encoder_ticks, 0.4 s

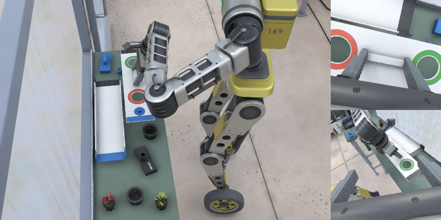R joints 38 42 -4 138 -78 85 -2, 319 -98 1195, 18 86 -48, 97 -24 -6, 110. L joints 75 39 -88 128 -127 95 98, 397 121 970, 40 8 -91, 18 -98 0, 64. Torso joints 467. Base. Camera 241 1088 1971, 3 -63 -78, -100 -5 0
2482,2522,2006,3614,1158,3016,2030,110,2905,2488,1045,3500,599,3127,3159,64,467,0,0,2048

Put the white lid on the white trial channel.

2482,2522,2006,3615,1157,3016,2030,110,2951,2650,1071,3446,666,3024,2966,54,467,0,0,2048
